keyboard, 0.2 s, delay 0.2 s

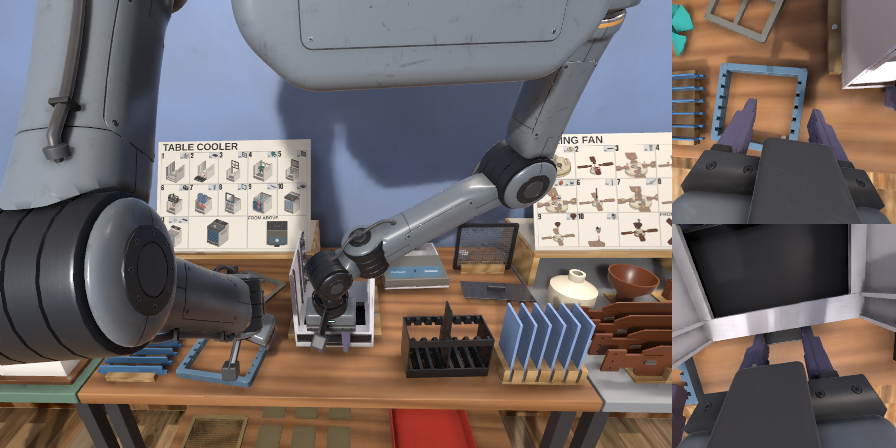R -23 578 603, 0 98 22, 100 0 -3, 43. L -188 534 583, -14 81 56, 93 30 -20, 66. Base. Camera 608, -1 44 90, 100 3 0

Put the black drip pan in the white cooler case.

R> z13 L> a8 r8 w28 k2 q2 l2 x7
